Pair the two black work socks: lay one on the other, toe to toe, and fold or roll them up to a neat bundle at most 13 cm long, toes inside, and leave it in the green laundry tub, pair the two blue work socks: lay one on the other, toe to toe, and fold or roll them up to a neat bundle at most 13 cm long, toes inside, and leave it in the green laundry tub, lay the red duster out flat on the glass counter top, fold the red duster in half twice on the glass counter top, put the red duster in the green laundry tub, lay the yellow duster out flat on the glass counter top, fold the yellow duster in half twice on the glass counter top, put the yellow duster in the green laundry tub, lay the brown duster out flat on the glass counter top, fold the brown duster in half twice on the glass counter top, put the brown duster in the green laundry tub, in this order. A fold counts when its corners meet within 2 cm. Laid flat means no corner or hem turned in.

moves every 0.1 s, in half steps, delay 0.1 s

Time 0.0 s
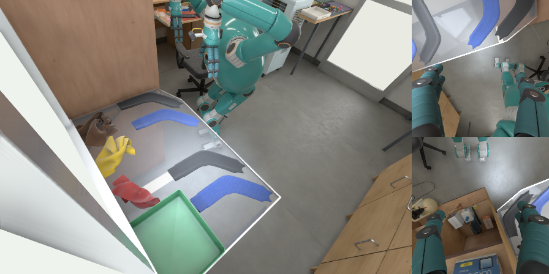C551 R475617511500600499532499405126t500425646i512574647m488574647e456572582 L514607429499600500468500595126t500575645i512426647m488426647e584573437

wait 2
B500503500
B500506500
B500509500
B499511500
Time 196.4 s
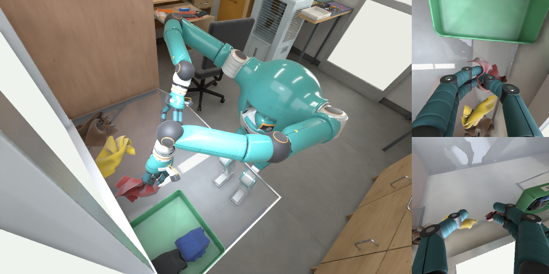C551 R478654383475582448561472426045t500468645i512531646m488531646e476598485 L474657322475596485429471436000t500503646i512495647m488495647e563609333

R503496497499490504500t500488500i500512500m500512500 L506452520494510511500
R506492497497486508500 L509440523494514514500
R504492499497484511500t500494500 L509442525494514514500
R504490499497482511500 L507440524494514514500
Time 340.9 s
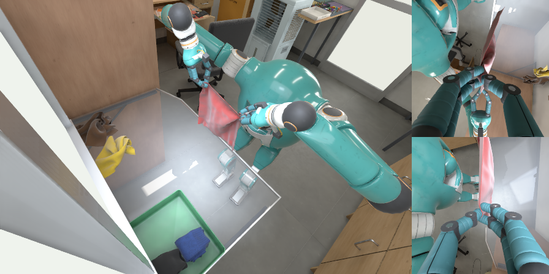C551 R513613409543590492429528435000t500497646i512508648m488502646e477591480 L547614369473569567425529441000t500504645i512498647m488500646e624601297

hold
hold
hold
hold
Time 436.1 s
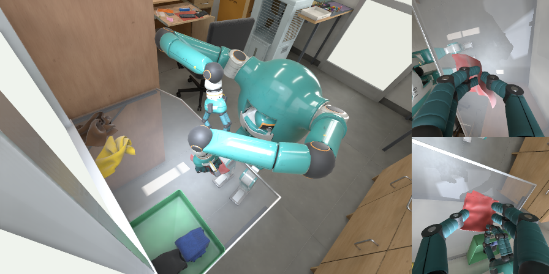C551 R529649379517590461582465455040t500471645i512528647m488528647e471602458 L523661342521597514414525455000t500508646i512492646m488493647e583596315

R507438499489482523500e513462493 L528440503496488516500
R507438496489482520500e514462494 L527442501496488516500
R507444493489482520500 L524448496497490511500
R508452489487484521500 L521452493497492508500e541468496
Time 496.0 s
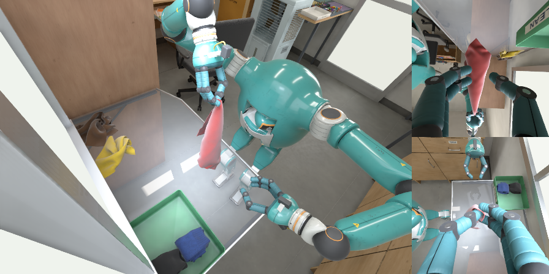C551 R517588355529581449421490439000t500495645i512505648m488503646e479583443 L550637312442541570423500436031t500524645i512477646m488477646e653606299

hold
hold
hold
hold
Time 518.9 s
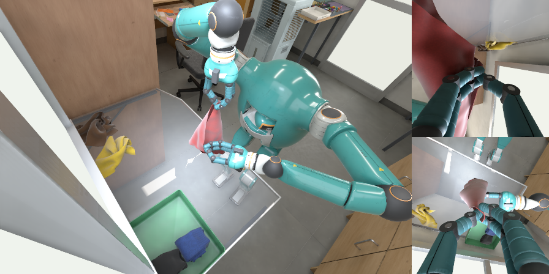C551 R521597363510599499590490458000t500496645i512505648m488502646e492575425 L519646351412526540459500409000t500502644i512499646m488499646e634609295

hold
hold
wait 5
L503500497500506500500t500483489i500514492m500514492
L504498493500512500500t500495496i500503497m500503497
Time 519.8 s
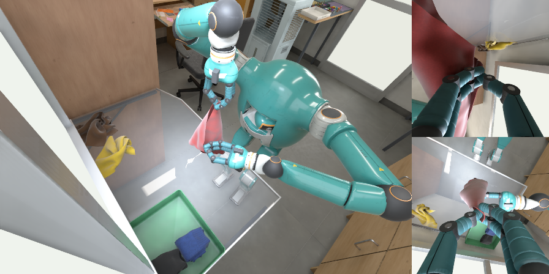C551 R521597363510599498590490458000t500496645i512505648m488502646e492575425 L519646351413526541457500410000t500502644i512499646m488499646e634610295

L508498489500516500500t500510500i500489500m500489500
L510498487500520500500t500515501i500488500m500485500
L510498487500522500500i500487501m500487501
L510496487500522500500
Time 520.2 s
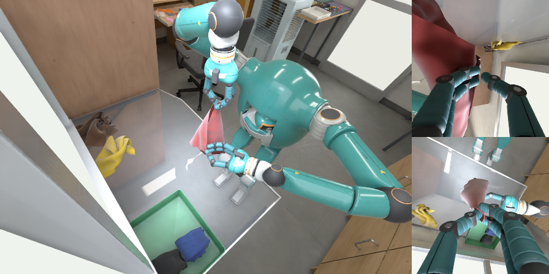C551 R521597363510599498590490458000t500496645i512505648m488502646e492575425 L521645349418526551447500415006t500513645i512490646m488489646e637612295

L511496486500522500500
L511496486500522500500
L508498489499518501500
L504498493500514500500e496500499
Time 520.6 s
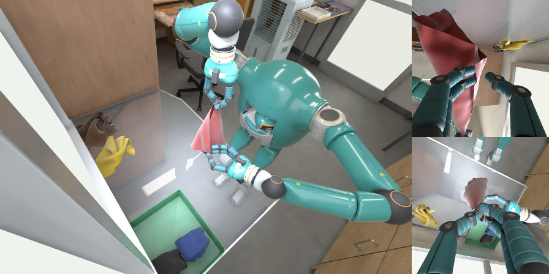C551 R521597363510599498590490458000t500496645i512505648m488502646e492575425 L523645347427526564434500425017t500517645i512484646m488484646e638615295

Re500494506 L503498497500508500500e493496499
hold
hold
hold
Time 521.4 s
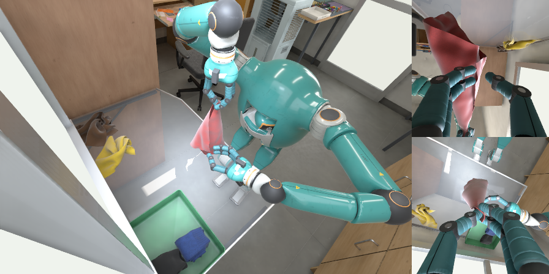C551 R521597363510599498590490458000t500496645i512505648m488502646e492574425 L524644346431526567430500428017t500517645i512484646m488484647e637615295

hold
hold
hold
hold
hold
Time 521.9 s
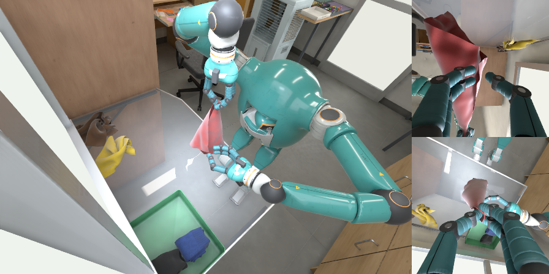C551 R521597363510599498590490458000t500496645i512505648m488502646e492574425 L524644346431526567430500428017t500517645i512484646m488484647e637615295

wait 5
L496502504
L492504509
L490504510
L490504510
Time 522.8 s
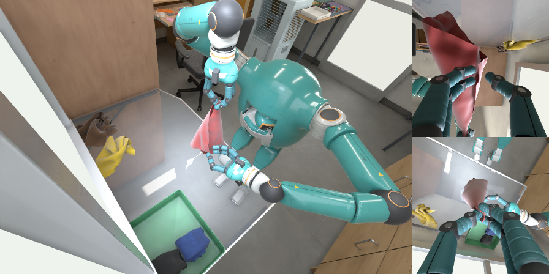C551 R521597363510599499590490458000t500496645i512505648m488502646e492574425 L523645347431526567430500428017t500517645i512484646m488484647e636615294

L489504509
L484504507
L483504506
L486504506
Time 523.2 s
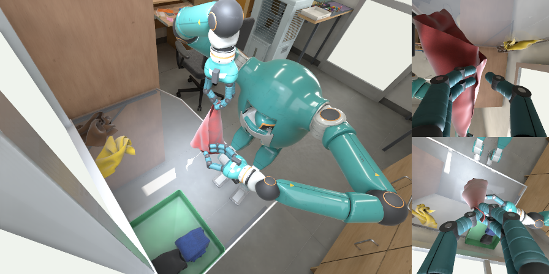C551 R521597363510599499590490458000t500496645i512505648m488502646e492574425 L520646349431526567430500428017t500517645i512484646m488484647e633616294

L490502504
hold
hold
hold
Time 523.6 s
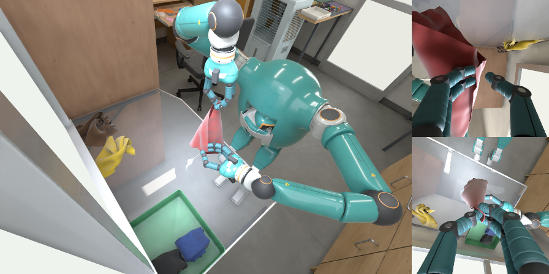C551 R521597363510599499590490458000t500496645i512505648m488502646e492574425 L518646350431526567430500428017t500517645i512484646m488484647e630617294

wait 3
L499500501t500495500i500505500m500505500
L497502503
L496502504t500495500i500505500m500505500
L496502504t500495500i500505500m500505500
Lt500495500i500505500m500505500
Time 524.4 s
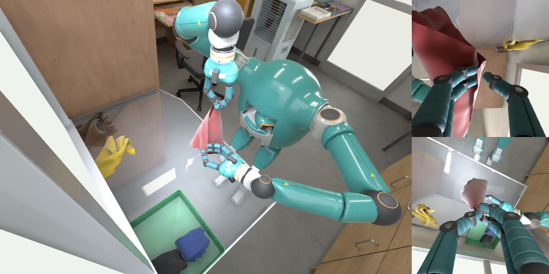C551 R521597363510599499590490458000t500496645i512505648m488502646e492574425 L518646350431526567430500428008t500513645i512488647m488488647e630617294

L499500501t500495500i500505500m500505500
Lt500495500i500505500m500505500
Lt500495500i500505500m500505500
Lt500495500i500506500m500506500
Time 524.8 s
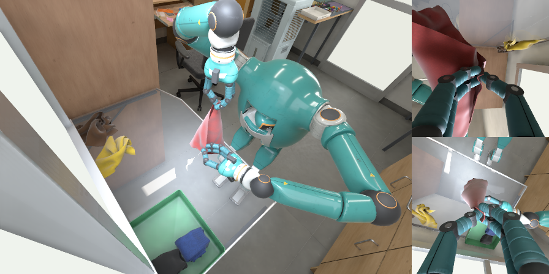C551 R521597363510599499590490458000t500496645i512505648m488502646e492574425 L517646351431526567430500428000t500507646i512493647m488493647e629617294

Lt500497499i500502499m500503499
Lt500488494i500510495m500510495
Lt500479489i500517492m500517492
Lt500474484i500521489m500522488
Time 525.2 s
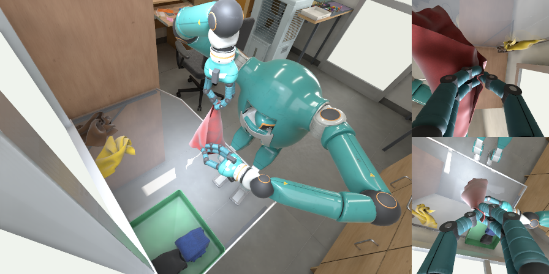C551 R521597363510599499590490458000t500496645i512505648m488502646e492574425 L517646351431526567430500428000t500507646i512494647m488494648e629617294

Lt500475485m500521489
hold
hold
hold
hold
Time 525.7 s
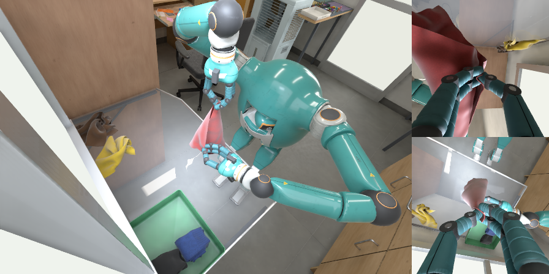C551 R521597363510599499590490458000t500496645i512505648m488502646e492574425 L517646351431526567430500428000t500505646i512497646m488495647e629617294

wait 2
R500500506494488500500 L503498500499502496500
R500500508490476501500 L506496500494504492500
R497500511489470500500 L507494501491504489500
R497500511489470500500 L510494501491502489500
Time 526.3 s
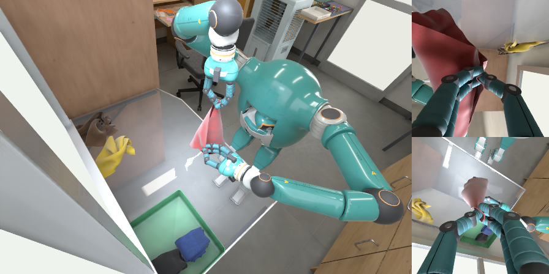C551 R521597364510599495594489469000t500496645i512505648m488502646e491575427 L518646351433531568429501429000t500505646i512497646m488495647e629614294

R499502513489470500500 L511492500491502489500
R499502516490470501500 L511492500491504489500
R497502517490470501500 L511490500491504489500
R496502518489472500500 L513490499491504489500
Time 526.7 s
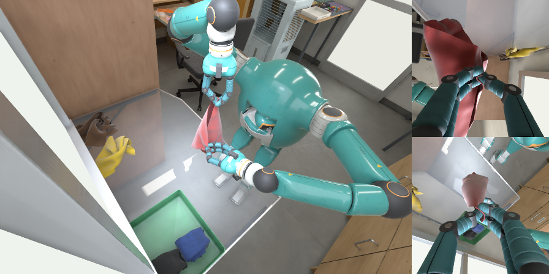C551 R520598367511599489599488492000t500496645i512505648m488502646e487577431 L520645351437540567428503431000t500505646i512497646m488495647e629606296

R496502518490472499500e485510527 L516488501491504489500
R494502520492470500500 L517488500491504489500
R496504521490470501500 L517486500491504489500
R496504521489470500500 L518484499491504489500e506462511
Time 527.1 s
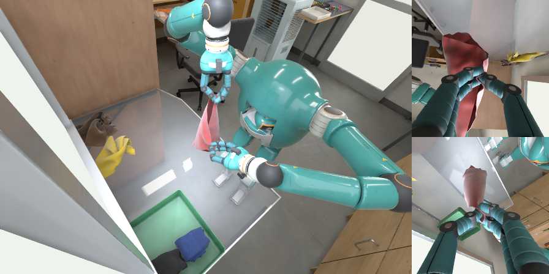C551 R519598371514598483598489517000t500496645i512505648m488502646e482581437 L524642351443550565426504433000t500505646i512498646m488495647e630598298

R494506523489470500500 L518486499491504489500
R494508523489470500500 L518484499491504489500
R494510523490470501500 L520482500491502489500
R493508524492470500500 L521480499493502490500
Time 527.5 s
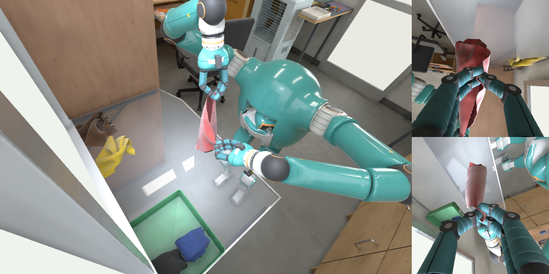C551 R518600376517596479593491537000t500496645i512505648m488502646e479584442 L528639350449558563425506434000t500505646i512498646m488495647e631593300

R493510524490472499500 L523480500493504490500
R492512523489472500500e486518534 L520478500491504489500
R492512523489470500500 L520476500490504490500
R494512523489470500500 L521476501491504489500i500517491
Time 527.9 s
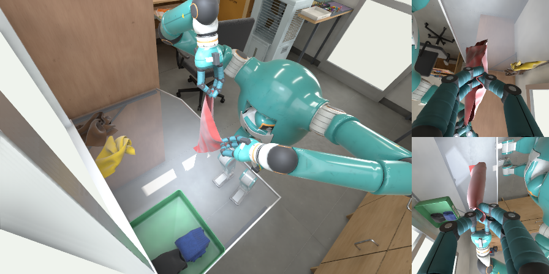C551 R517602380522595475583496556000t500496645i512505648m488502646e476588448 L533634350455565561425508435000t500505646i512498646m488495647e633588302

R494516523490470501500 L521476501491504489500
R494516520490470501500 L520474503491504489500
R494514520489470500500 L518476504491504489500
R496514518489470500500 L517476506491504489500
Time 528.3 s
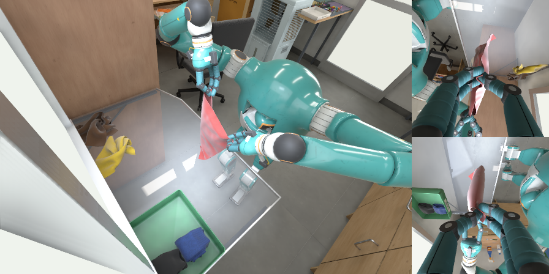C551 R516605385527593473568502573000t500496645i512505648m488502646e473593454 L538629351462572558424510436000t500505646i512498646m488495647e634583304

R496514518490470501500 L517476506491504489500
R497514517490470501500e496514527 L516476507491504489500
R497514514490470499500e496516524 L516476507491504489500
R499514513490472499500 L514478508491504489500
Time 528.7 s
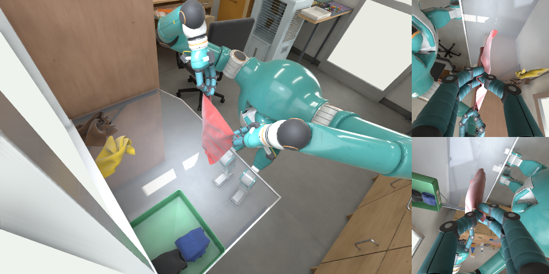C551 R515608389532591472550509586000t500496645i512505648m488502646e472598460 L541624352469578554423513438000t500505646i512498646m488495647e633579306

R499512513489472500500 L513480507493504490500
R499510513490470501500 L511480506493502490500e490492504
R500510511490470501500 L510480507491502489500e484496501
R500510508489470500500 L510482507491504489500e482494504
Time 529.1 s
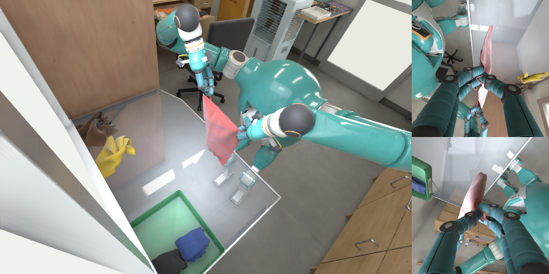C551 R515611392538589473530516594000t500496645i512505648m488502646e471602463 L544619353477584550423515438000t500505646i512498646m488495648e631576308

R500510508489470500500 L507486507491504489500e482490507
R500508508489470500500 L507486507491504489500e480492506
R501506507489470500500 L507486507491504489500e479494504
R500508506490472501500 L506488506491504489500e479496504
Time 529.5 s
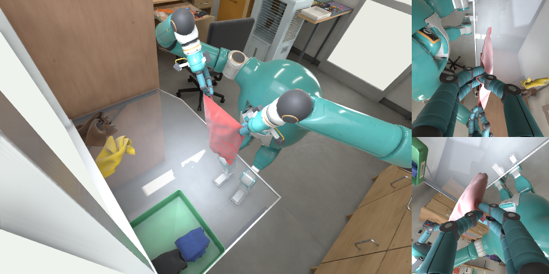C551 R515613393543586475508524597000t500497645i512505648m488502646e470606465 L546616355485588545422518439000t500504646i512498646m488495648e627575309

R500506506490472501500 L506490506491504489500e477494506
R501504504489472500500 L504492504493502490500e480496506
R501502501492482500500 L501496504496502493500
hold
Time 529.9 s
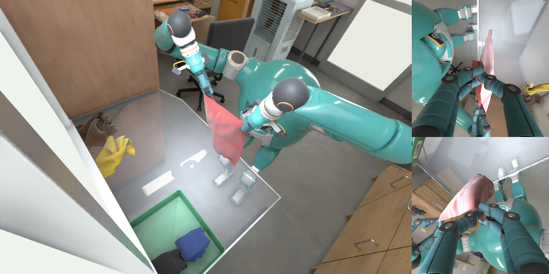C551 R515614394548585477489532594000t500497645i512505648m488502646e469609465 L548614356493591540423520440000t500504645i512498646m488495647e623574310

L500498500500500500500
hold
hold
hold
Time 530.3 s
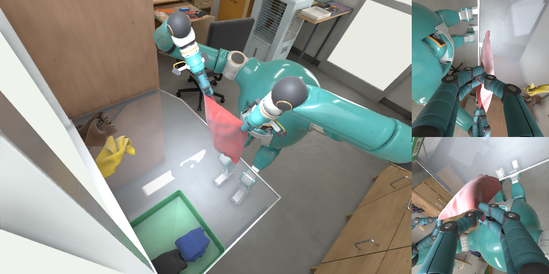C551 R515614394548585477488532594000t500497645i512505648m488502646e469609464 L548614356493591540423521440000t500504645i512498646m488495647e622574310

hold
hold
hold
hold
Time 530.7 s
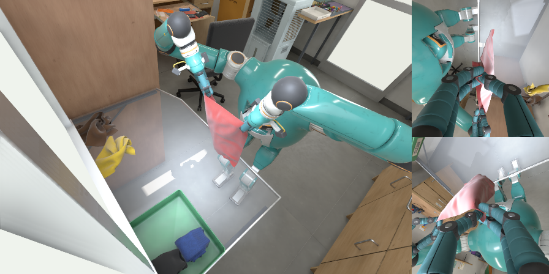C551 R515614394548585477488532594000t500497645i512505648m488502646e469609464 L548614356493591540423521440000t500504645i512498646m488495647e622574310

hold
hold
hold
hold
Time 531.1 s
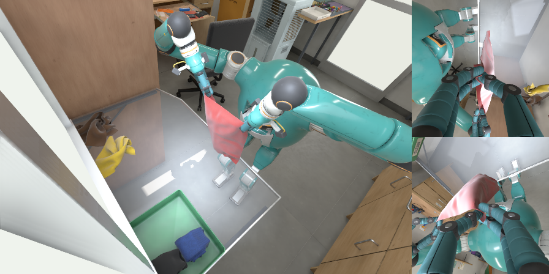C551 R515614394548585477488532594000t500497645i512505648m488502646e469609464 L548614356493591540423521440000t500504645i512498646m488495647e622574310

hold
hold
hold
hold
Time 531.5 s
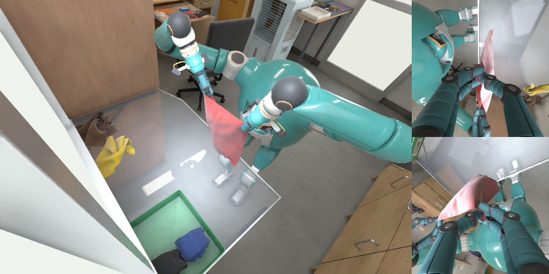C551 R515614394548585477488532594000t500497645i512505648m488502646e469609464 L548614356493591540423521440000t500504645i512498646m488495647e622574310

hold
hold
hold
hold
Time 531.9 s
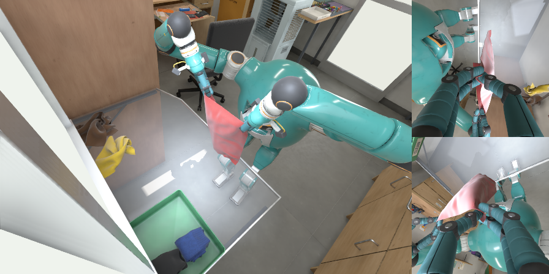C551 R515614394548585477488532594000t500497645i512505648m488502646e469609464 L548614356493591540423521440000t500504645i512498646m488495647e622574310

hold
hold
hold
hold
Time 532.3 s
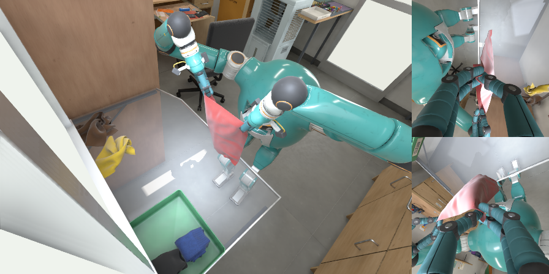C551 R515614394548585477488532594000t500497645i512505648m488502646e469609464 L548614356493591540423521440000t500504645i512498646m488495647e622574310

hold
hold
hold
hold
hold
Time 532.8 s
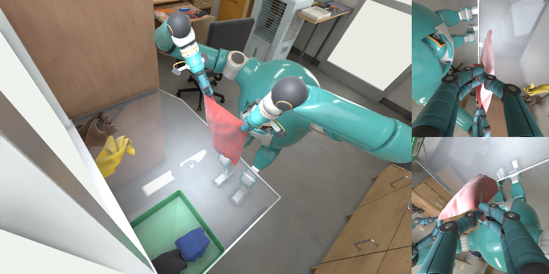C551 R515614394548585477488532594000t500497645i512505648m488502646e469609464 L548614356493591540423521440000t500504645i512498646m488495647e622574310

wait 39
R521500510506498500500 L523502508501500496500
R542502520508498500500 L545504517501502493500e518514487
R554502522508498500500 L555502518503502492500e523516486
R554502522508496500500 L557502517503502489500
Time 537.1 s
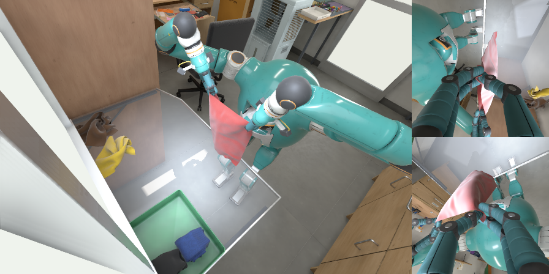C551 R521614397548586481487528595000t500497645i512505648m488502646e469608463 L554615358496591541423523441000t500504645i512498646m488495647e624575309

R552504521510496499500 L555502518503502489500
R552504521510498499500 L554504520501504490500
R548508520510498499500e503488486 L550510518501504490500
R542516517510498499500e503490489 L542516514501502490500
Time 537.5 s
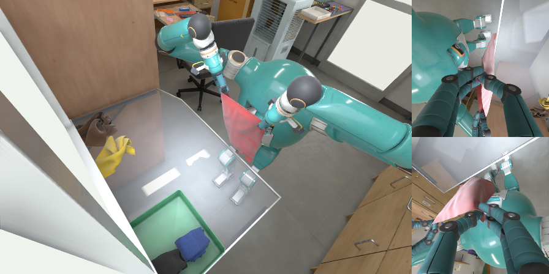C551 R532615402548587488486522597000t500497645i512505648m488502646e469607460 L566615362504591542424530443000t500504645i512498646m488495647e630576308

R531530511507500499500 L533528510501502490500
R520540508506500497500 L521542507501502493500
R511550506506502497500 L511552503500502494500
R507558501506504500500 L507558501499500496500
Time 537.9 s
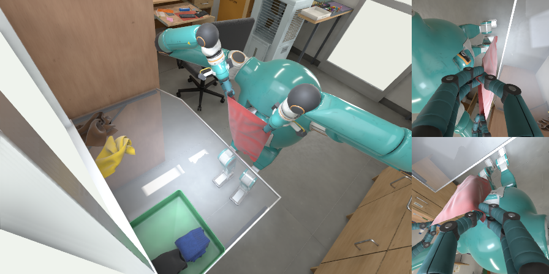C551 R539623404550587493486516598000t500497645i512505648m488502646e469608460 L572624365510590543425535444000t500504645i512498646m488495647e633579306

R506562500506504500500e499520510 L504560501499500496500
R504560501504502499500 L504558501500502494500e490510496
R500556497504502499500 L501556499497502494500
R494550494504504499500 L496552496499502496500
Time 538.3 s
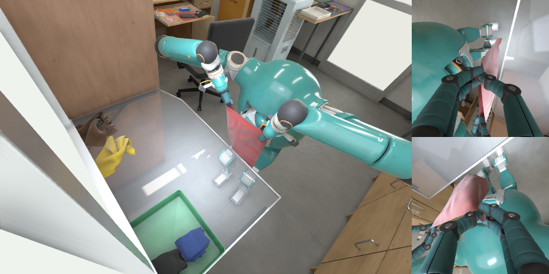C551 R540635404550587495488513598000t500497645i512505648m488502646e469612462 L573636365514590542426537444000t500504645i512498646m488495647e631582305

R486546489504506501500 L484546487500500497500
R477540483503508500500 L476538482
R470534476503508500500 L470532476
R466530475503510500500 L466530475
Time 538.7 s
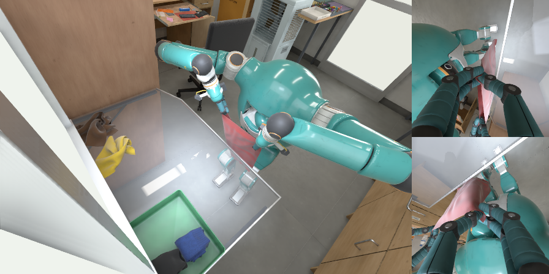C551 R535645401550587495493510599000t500497645i512505648m488502646e468619463 L568646361515590542426539444000t500504645i512498646m488495647e626586303

R465528473501510501500 L465528473
R463528475501508501500e499512507 L465528473
R462528473503508500500e499512504 L463528472
R463528472503510500500e499514501 L463528475
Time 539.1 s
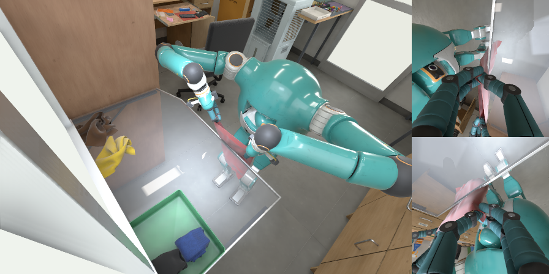C551 R528651396549587493499508600000t500497645i512505648m488502646e468621464 L562651356515590542427539444000t500503645i512498646m488495647e621588302

R465528473503510500500e500512497 L463528475
R466526475501508501500 L462526473
R463526475500508500500 L462526473500500506500
R460524475501510499500 L463524475500498508500
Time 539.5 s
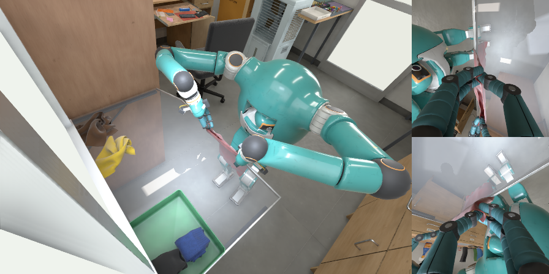C551 R519657389549587491506507600000t500497645i512505648m488502646e468625463 L553658349514590542426538444000t500503645i512498646m488495647e614592301

R460522475503510497500 L463520475501498510500
R462522476501508499500 L462520476501498510500
R462522476501508499500 L462522476501498510500
R462520476501510499500 L462522476500498508500
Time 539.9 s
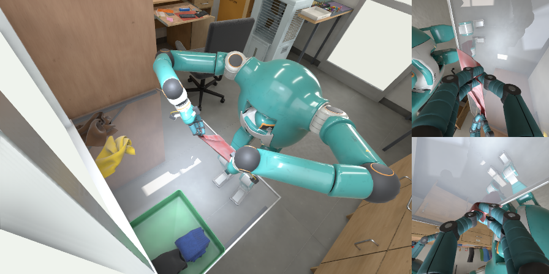C551 R512662384550586489512505599000t500497645i512505648m488502646e468627462 L545662345509590543424534444000t500503645i512498646m488495647e612595301

R460520475501510499500 L462520473500496508500e489510500
R460522475501508499500e500506489 L463520475501496510500e486510500
R462522476501508499500e500504489 L463520475501498510500
R465518476501510499500 L463520477501498510500
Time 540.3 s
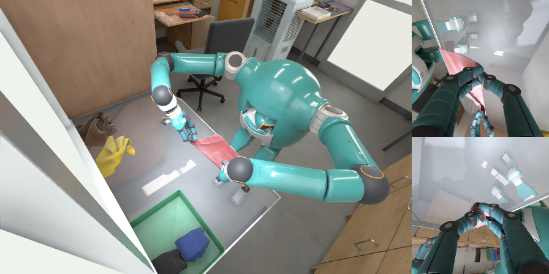C551 R503666379551585487518503598000t500497645i512505648m488502646e468630459 L537667339502590543424529442000t500503645i512498646m488495647e609598301

R465518479501510499500 L466518480500498511500
R465514482500510497500 L467514482497496514500
R467514485500510497500 L467512485496496516500
R469512486500510497500 L469512486496496518500
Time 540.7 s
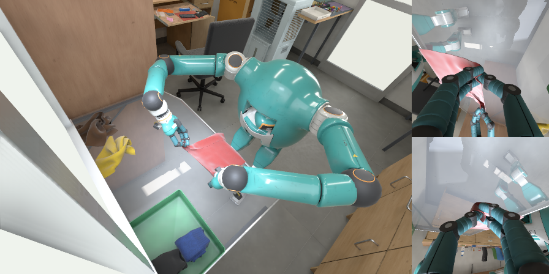C551 R495670374552584484526502596000t500497645i512505648m488502646e468632457 L528670334492590542422521440000t500503645i512498646m488495647e606602300

R469512486500510497500 L472512486496496518500
R470512487500510497500 L473512485496496516500
R473510487500508497500 L475510489496496513500
R475508489501506499500 L476508490496496510500
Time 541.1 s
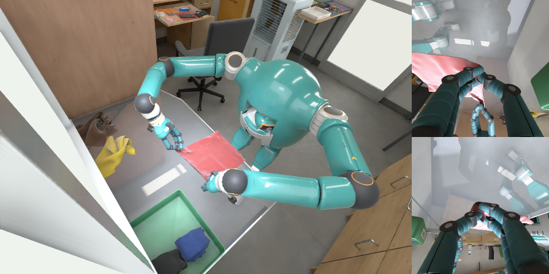C551 R489672371552583481532501595000t500497645i512505648m488502646e468634456 L523673331481590539422511438000t500503645i512498646m488495647e607604300

R477508492504506499500 L479508493494498509500
R479508493504508499500 L480508492494498509500
R479508493503508497500 L480508492496498507500
R479506493503506497500 L482506493496498507500
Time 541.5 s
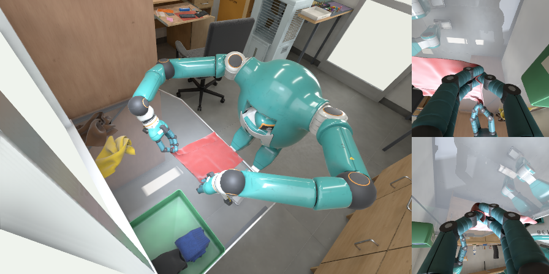C551 R484674369553583480537499593000t500497645i512505648m488502646e469635453 L518674329475590536423503437000t500503645i512498646m488495647e605605300

R487504496 L487504496
hold
R500500500
hold
Rt500521487m500484491
